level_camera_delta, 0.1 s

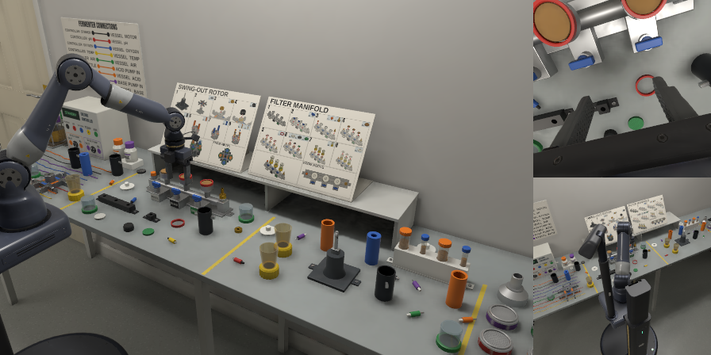R -325 704 1482, -1 100 0, 85 1 -53, 73. Base. Camera 853, 0 43 90, 100 1 0

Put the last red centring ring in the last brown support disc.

R497517455500500500500 B500500500
